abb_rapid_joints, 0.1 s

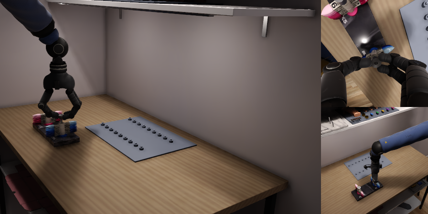R joints -4 137 -10 120 -52 32 -163, 537 -593 93, 0 0 -100, 37 -93 0, 13, tips 0 -18 158, 15 17 160, -15 17 160. Torso joints 415. Base. Camera -592 -1293 534, 92 26 -29, 28 -96 3
MoveAbsJ [-3.9,136.6,-9.5,120.1,-52.2,31.9,-162.7], vmax, fine, tool0;
g_MoveTo 12.9;
Set_thumb [0.0,-18.1,158.1];
Set_index [15.2,17.2,159.5];
Set_middle [-15.2,17.3,159.6];
Set_torso [415.1];
Set_base [0.0,0.0,0.0];

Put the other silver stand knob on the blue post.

MoveAbsJ [-3.8,136.5,-9.6,120.0,-52.2,32.0,-162.6], vmax, fine, tool0;
g_MoveTo 0.0;
Set_thumb [0.0,-15.1,157.1];
Set_index [15.2,14.2,158.5];
Set_middle [-15.2,14.3,158.6];
